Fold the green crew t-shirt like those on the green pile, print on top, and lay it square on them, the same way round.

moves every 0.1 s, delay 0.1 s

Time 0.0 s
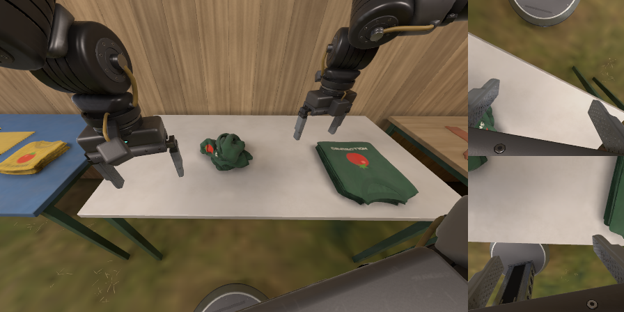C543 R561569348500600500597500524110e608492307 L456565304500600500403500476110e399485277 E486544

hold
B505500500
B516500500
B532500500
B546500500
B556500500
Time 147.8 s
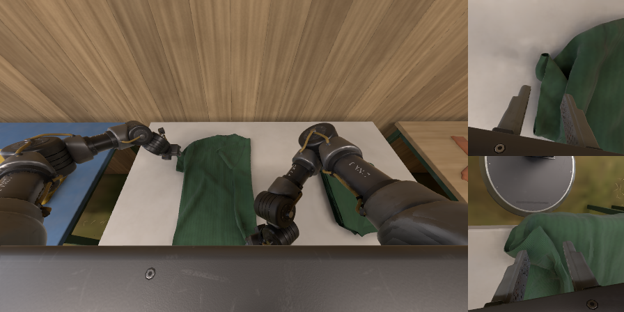C555 R517669267479598497408479468042e557587324 L422670374500591540600500499038e378583308 E500555

R498504497504485491500 L498510502500500500497
R498504498503484492500e461492494 L498511502
R499505499503484492500 L498511503
R501506499502486492500 L499513504
R501510499502488493500 L500515504
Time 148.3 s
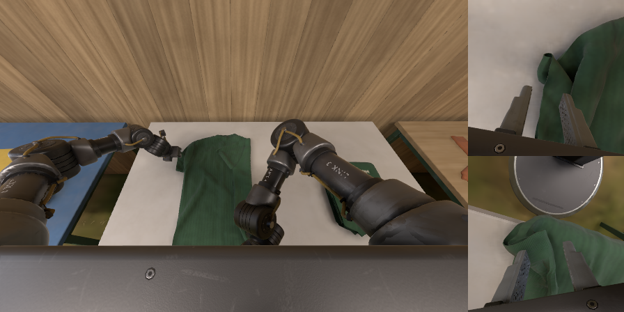C555 R517671266495600499418495443042e538584322 L421676375500592540600500499035e380585308 E500555

R501517500501493496500 L500518504
R501523500501497499500 L500519506
R501522500 L500516506
R501516500500500500500 L502511505
R500509500 L501506502
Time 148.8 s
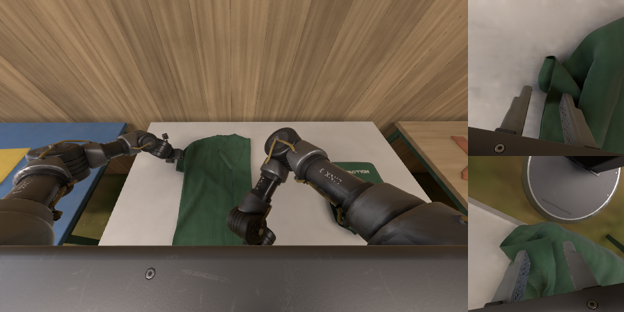C555 R517680266500600500423500436042e539591319 L421684378500592540600500499035e384590309 E500555

hold
hold
hold
hold
hold
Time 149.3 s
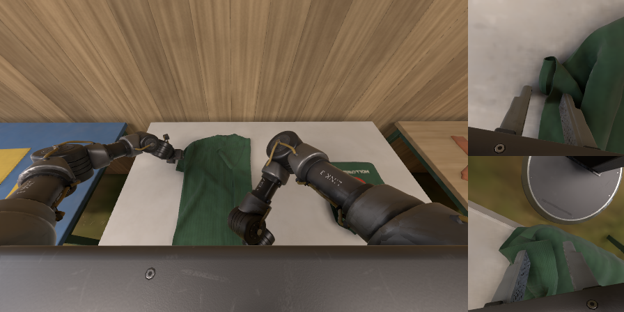C555 R517681266500600500423500436042e540592319 L421685378500591540600500499035e384590309 E500555

R500500500500500500485 L499501500500500500492
hold
hold
L500501500500500501497
hold
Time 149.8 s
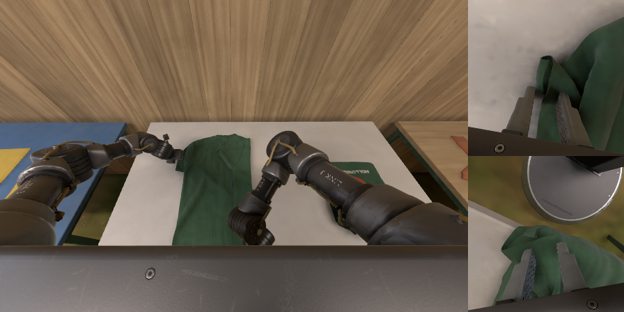C555 R517681266500600500423500436027e540592319 L421685378501591541600500499025e384590309 E500555

hold
hold
R500500500500500500491 L500501499500500500493
hold
hold
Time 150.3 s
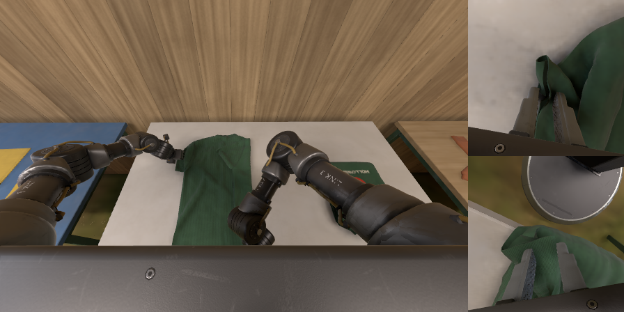C555 R517681266500600500423500436024e540592319 L421685378500591541600500499018e384590309 E500555

L499501500
R500500500500500500491 L499501500499500500491
hold
hold
hold
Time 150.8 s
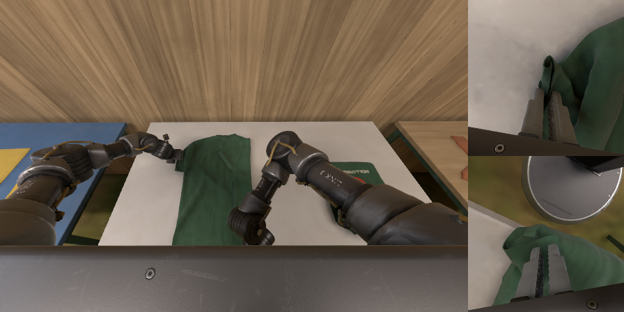C555 R517681266500600500423500436008e540592319 L421685378501592540600500499008e384590309 E500555

R500500500500500500492 L500501500500500500495
hold
hold
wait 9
R500496501500500500510 L497499501
R500491501500500500515 L493497501
